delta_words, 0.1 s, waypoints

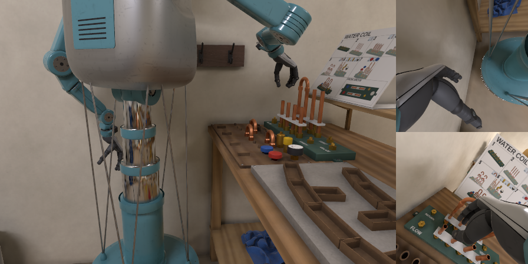R 367 96 1200, -3 99 15, 99 2 12, 26, tips 15 27 124, 21 67 125, 4 68 125. L -395 456 1167, -27 85 -44, -44 -52 -73, 96, tips 15 12 123, 21 -106 124, 4 -106 125. Base. Camera 1078, 0 25 97, 100 0 0

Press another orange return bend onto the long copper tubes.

R left 45 down 54 near 1 tipaway 1 close 1t500500500i500500500m500499500 L left 1 up 1 near 1 tipaway 0 B500500500
